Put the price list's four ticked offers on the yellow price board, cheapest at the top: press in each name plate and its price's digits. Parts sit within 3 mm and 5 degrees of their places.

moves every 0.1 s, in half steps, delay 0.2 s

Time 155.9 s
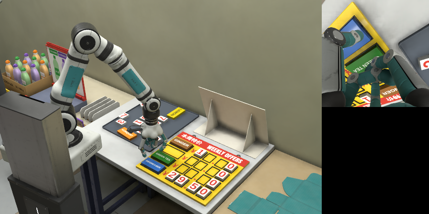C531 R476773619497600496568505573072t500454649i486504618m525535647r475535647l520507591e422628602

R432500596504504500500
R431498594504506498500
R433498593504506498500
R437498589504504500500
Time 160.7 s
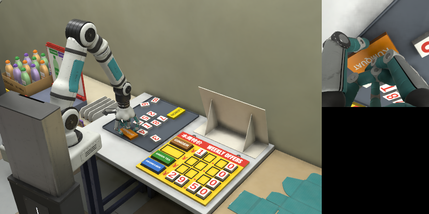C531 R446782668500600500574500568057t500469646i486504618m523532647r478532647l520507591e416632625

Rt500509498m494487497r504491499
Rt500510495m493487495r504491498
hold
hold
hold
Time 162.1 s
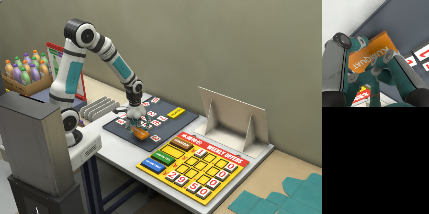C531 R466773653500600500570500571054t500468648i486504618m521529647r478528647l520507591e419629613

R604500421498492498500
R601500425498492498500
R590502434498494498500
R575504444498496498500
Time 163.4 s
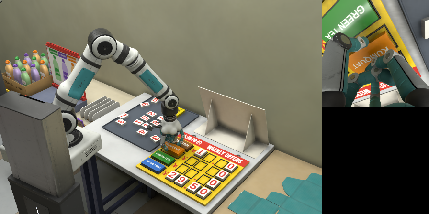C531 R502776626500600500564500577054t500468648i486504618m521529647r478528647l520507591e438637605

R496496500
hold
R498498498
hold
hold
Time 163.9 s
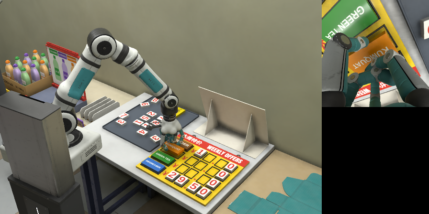C531 R501776627500600500564500577054t500468648i486504618m521529647r478528647l520507591e438636605

R498506498498500500500
R498512498498498498500
R498514500498498498500
R498512500
hold
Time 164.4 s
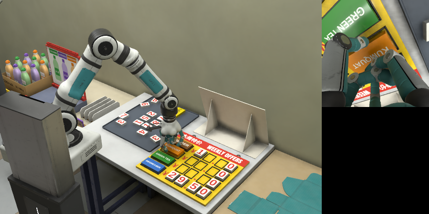C531 R501778627501600499563501577054t500468648i486504618m521529647r478528647l520507591e439637606

R498502498
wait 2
Rt500492500m505507500r495507500
Rt500486499m508511500r492511500
Rt500482498m509513499r491513499
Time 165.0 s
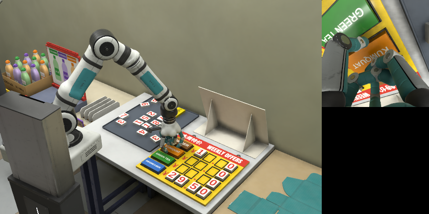C531 R501780627501600498563501577055t500467648i486504618m522529647r478529647l520507591e440638606

Rt500490499m506508499r494509499
Rt500492501m503507500r496509500
Rt500495504m501505502r497509502
Rt500498506m499504504r499508504
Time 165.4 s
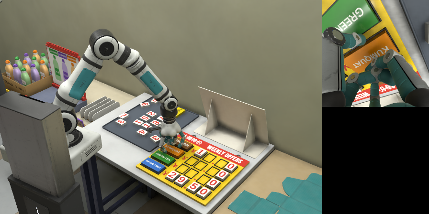C531 R501779627501600498563501577069t500461645i486504618m527535645r473534646l520507591e440638606

Rt500500507m495500504r502505504
Rt500500506m494498503r504504503
Rt500499503m493497501r505504502
hold
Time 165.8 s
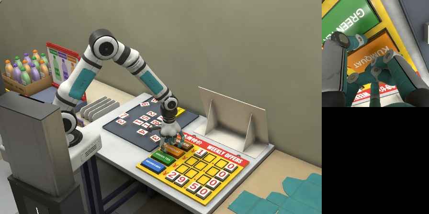C531 R501779626501600498564501577064t500463651i486504618m523534649r474534649l520507591e440638606

Rt500494493m505501496r500500497
R498498500t500486493m505500497r497502496
R498480500498500504500t500486493r494505496
R497460492497500506500t500488493m501501500r497502498
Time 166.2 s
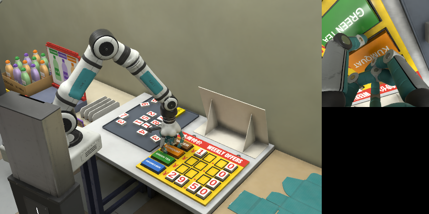C531 R501779627501600498564500577065t500461646i486504618m524533647r476533647l520507591e440638606

R488468463497500506500t500499498r499501501
R477490438497500506500t500509502r502499501
R481514452t500511505
R492526481t500509504r502499501
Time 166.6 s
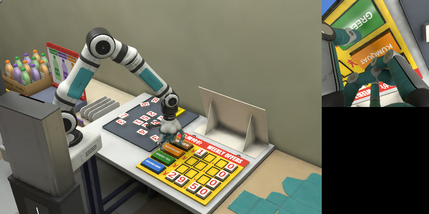C531 R499774620496600496564505577073t500453643i486504618m525534647r472535646l520507591e437635603

R498538498t500505502
R500542500t500503501m500501500
R496542496m498505502r501504502
R492532497m497511504r501508504
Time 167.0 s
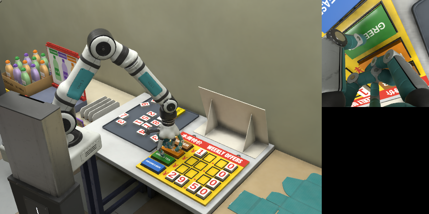C531 R499778618498600497564503577063t500462647i486504618m527530644r475531644l520507591e439636603

R494504497t500502500m493511504r503508504
R494474497t500503500m490512503r505508504
R498472500t500501500m492511503r506508503
Rt500499500m500500501r500500501
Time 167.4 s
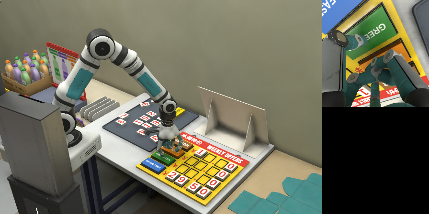C531 R498776617497600497564504577068t500464647i486504618m521540648r477538648l520507591e437635602

Rm506494499r497496499
Rm507491498r496494498
R498496502
R493496525500510500500
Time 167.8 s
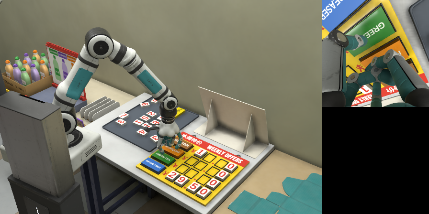C531 R498774618496600496564506577067t500464647i486504618m523538647r476536648l520507591e436635602

R487494552500520498500
R482496576500532498500
R478496593500542498500
R475498603500554496500
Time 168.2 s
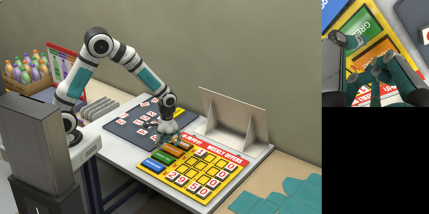C531 R496773628496600496574506567065t500464647i486504618m525535647r475535647l520507591e435635606

R474498611500562496500
R474498613502568496500
R472500614502572496500
R474498613504574496500
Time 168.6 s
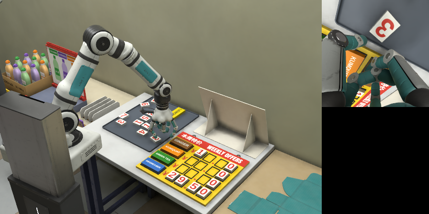C531 R491773651497600496595504530065t500464647i486504618m525535647r475535647l520507591e433637616

R474498613504574498500
R474498613504572498500
R474498613502570498500
R475498607502562498500
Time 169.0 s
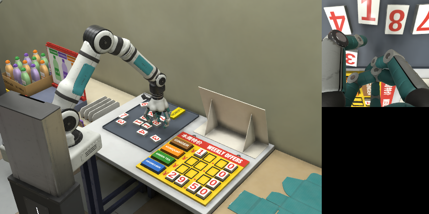C531 R485773679499600498596501470065t500464647i486504618m525535647r475535647l520507591e432641627

R476498599502554498500
R479500585504544498500
R483506572504534500500
R489514549502522500500
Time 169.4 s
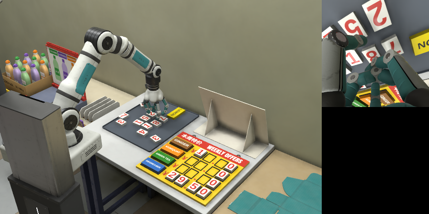C531 R480774700500600499578500438065t500464647i486504618m525535647r475535647l520507591e430647637

R493522529502514500500
R497516510
hold
hold
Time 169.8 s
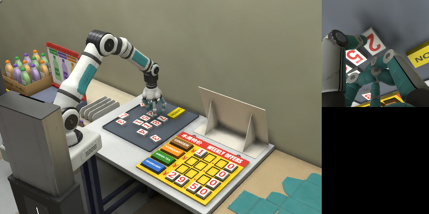C531 R479777706500600500572500431065t500464647i486504618m525535647r475535647l520507591e431651642

hold
hold
hold
R502498498
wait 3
Rt500487500m492488500r508488500
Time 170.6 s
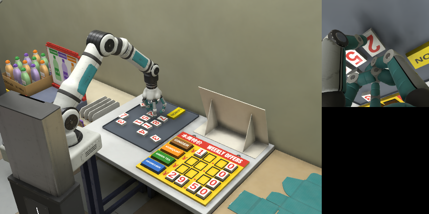C531 R480777706500600500572500431065t500464647i486504618m525535647r475535647l520507591e431651642

hold
Rm492488500r508488500
hold
hold
hold
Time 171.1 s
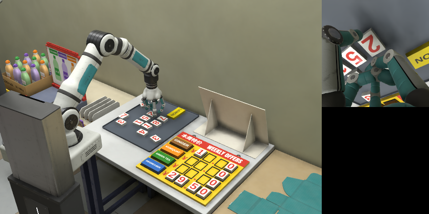C531 R480777706500600500572500431055t500451647i486504618m517523647r483523647l520507591e431651642

hold
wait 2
R500510498
R500520498
R500524498
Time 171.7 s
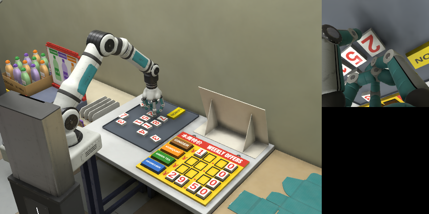C531 R479778706500600500572500431053t500451647i486504618m516522647r484522647l520507591e431651642

R500520498
R500512496
hold
hold
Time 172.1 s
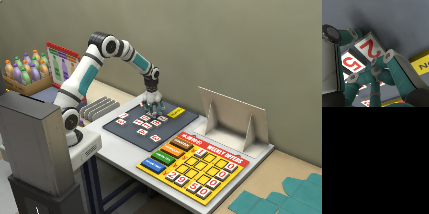C531 R479783706500600500572500431053t500451647i486504618m516522647r484522647l520507591e432654644

hold
Rt500505500m496495500r504495500
hold
Rt500504500
hold
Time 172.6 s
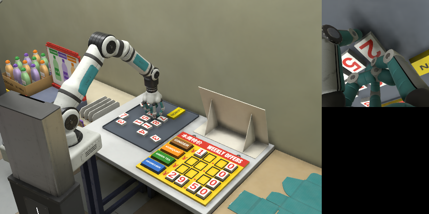C531 R479783706500600500572500431046t500454647i486504618m514519647r486519647l520507591e432654644

Rt500503499m498497499r502497498
Rt500505499m497496499r503495498
Rt500507498m497494498r504494497
Rt500509497m497494497r504494496
Rt500510497m497494497r504494496
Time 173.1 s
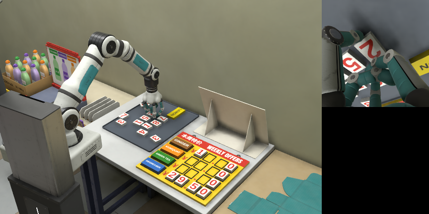C531 R479783706500600500572500431043t500454647i486504618m512517647r488517647l520507591e432654644

Rt500511497m497494496r504493496
hold
hold
R501472494500498500500
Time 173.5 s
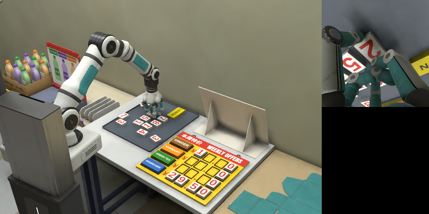C531 R479783706500600500572500431041t500455646i486504618m512517647r488517646l520507591e432654644

R506448483500492500500
R517450450500482500500
R529470414500472500500
R539484391500464502500
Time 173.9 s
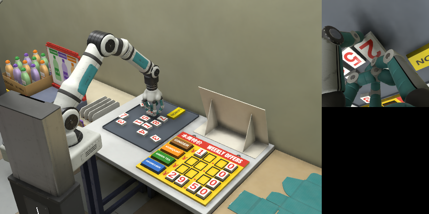C531 R481775701500600500577500436041t500455646i486504618m512517646r488517646l520507591e431648639

R540494383500458502500
R542500381500452500500
R542500379500448500500
R542498379500446500500
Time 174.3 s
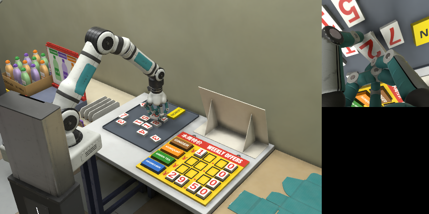C531 R488773681499600501591501457041t500455646i486504618m512517646r488517646l520507591e433642627

R540498381500444500500
R540498381502442500500
R540500381502442500500
R540500381500442498500
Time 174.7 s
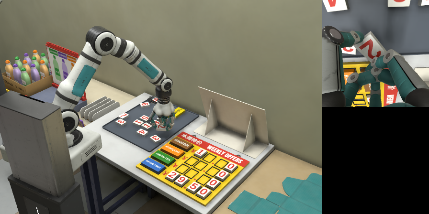C531 R497773655499600502600501497041t500455646i486504618m512517646r488517646l520507591e436638615

R540500381500444498500
R540498381500446500500
R542498381500448500500
R540500385500452498500
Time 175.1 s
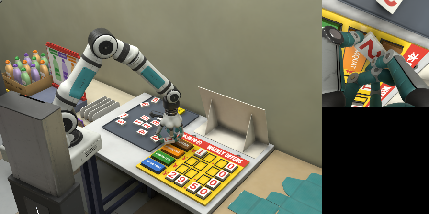C531 R505774629498600503593501537041t500455646i486504618m512517646r488517646l520507591e440637604

R535500392500458498500
R530500406500466498500
R526504423500474498500
R518512444500482500500
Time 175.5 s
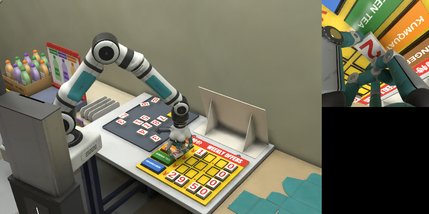C531 R514774603498600503574499568041t500455646i486504618m512517646r488517646l520507591e444639594

R512518463498488500500
R506512481
R501504494500498498500
hold
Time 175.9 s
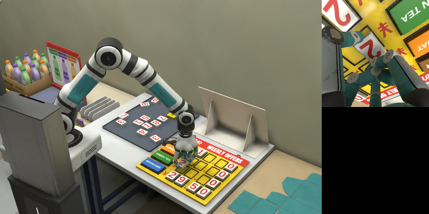C531 R517777594497600503567500574041t500455646i486504618m512517646r488517646l520507591e447642591

hold
hold
hold
R496498500
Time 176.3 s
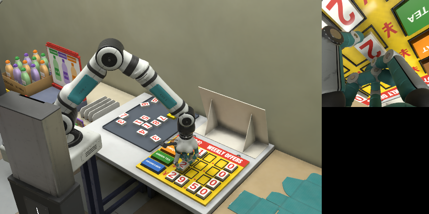C531 R517777594498600503566499575041t500455646i486504618m512517646r488517646l520507591e447642591

R496496502
R496496502
hold
hold
hold
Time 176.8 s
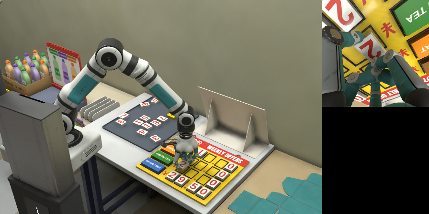C531 R517777595498600503566499575041t500455646i486504618m512517646r488517646l520507591e447641591

R498506498496500498500
R496514498494500499500
R496516500
R498512500
hold
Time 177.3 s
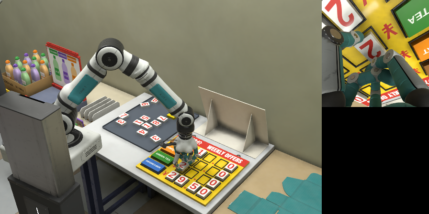C531 R517779594498600500566501575041t500455646i486504618m512517646r488517646l520507591e448642592

hold
Rt500500501m500500501r499500501
Rr499499501
Rt500498501m504506500r495506501
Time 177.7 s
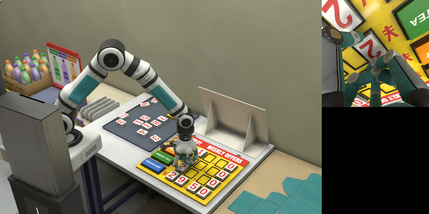C531 R517780594499600500566501575042t500455646i486504618m512517647r488517646l520507591e449643592

Rt500498500m507509499r492509499
Rt500499498
R498500498m503504500r496505499
Rt500500499m499499500r501500500
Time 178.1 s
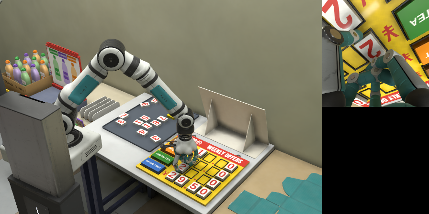C531 R517780595499600500566501575055t500452647i486504618m517523646r483523646l520507591e449643592

Rm497496501r503497501
Rt500500501m495494501
Rm497496500
R498498500t500499501m499499500
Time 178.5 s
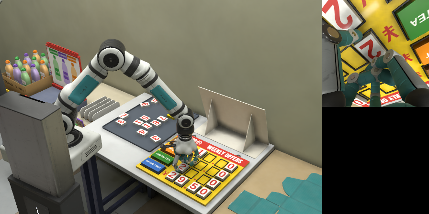C531 R517780594499600500566501575052t500452646i486504618m515521647r484522647l520507591e449643591

hold
Rm501502500
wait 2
R498474500496500500500
R496456496494500503500
R475464476494500505500
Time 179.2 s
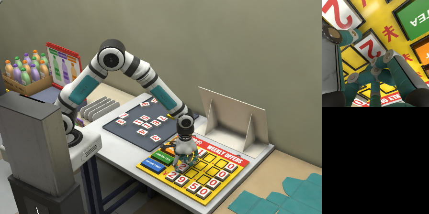C531 R517779594498600499566502575052t500451647i486504618m515521647r484522647l520507591e448642592

R457490458494500505500
R466512465
R487526487
R498538500
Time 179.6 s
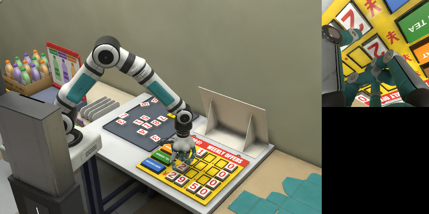C531 R511775589496600496566506575052t500451647i486504618m515522647r484522647l520507591e444639590

R498542500
R494542499m499505503r499504503
R492532497m498510506r499509506
R491504495t500502499m495511505r500511505
